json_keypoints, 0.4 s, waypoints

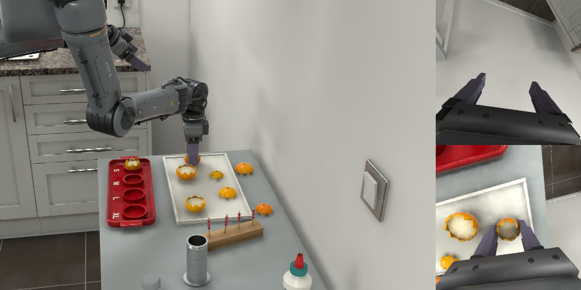R 418 8 35, 0 0 -100, 35 94 0, 47. L 375 342 248, 73 18 -66, 2 96 28, 94. Base. Camera -244 -1402 854, 42 79 -45, 89 -46 3
{"right": {"points": [418.9, 8.4, 155.1, 406.7, -23.0, 35.2, 430.2, 39.7, 35.1]}, "left": {"points": [288.2, 320.1, 327.7, 376.4, 396.4, 264.1, 374.2, 287.0, 232.0]}, "base": [0.0, 0.0, 0.000]}

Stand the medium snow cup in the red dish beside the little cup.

{"right": {"points": [397.4, 5.4, 198.0, 385.8, -25.1, 78.1, 408.0, 35.8, 78.0]}, "left": {"points": [288.2, 320.1, 327.5, 376.4, 396.4, 263.9, 374.2, 287.0, 231.8]}, "base": [-0.1, -0.1, 0.000]}
